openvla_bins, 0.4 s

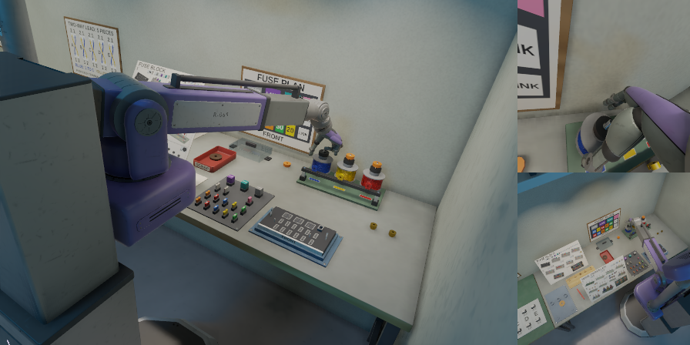R 252 -80 1304, -20 74 64, 92 -8 38, 93, tips 15 -6 122, 23 100 120, 6 102 123, -9 32 79, -18 33 70. Base. Camera 656, 10 -86 -49

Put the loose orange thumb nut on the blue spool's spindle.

130 106 116 128 128 128 216 128 135 128 128 122 130 128 121 128 128 128 128 128 128 128 128 128 128
